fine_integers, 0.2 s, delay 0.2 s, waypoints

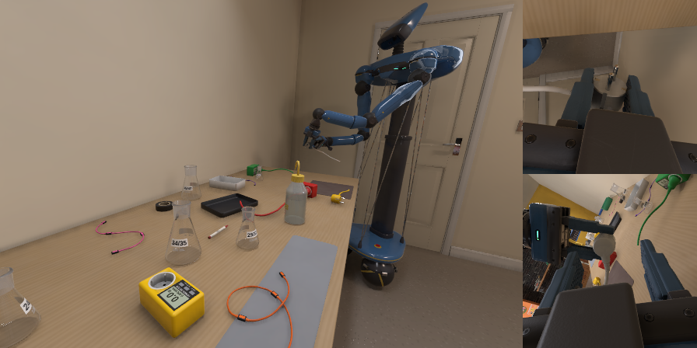R 532 -165 205, 92 38 -2, 23 -60 -77, 67. L 613 -100 195, 1 -40 -92, 57 -75 33, 36. Base. Camera 1463 1172 324, -37 -90 -22, -93 37 4
53157,-16519,20549,-17439,4343,-14143,6700,61341,-9953,19542,26190,8213,-1630,3600,0,0,0

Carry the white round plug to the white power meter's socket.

54734,-15577,20574,-17112,4383,-14197,6700,61634,-12298,20054,25403,9532,-1625,2663,5,38,-10
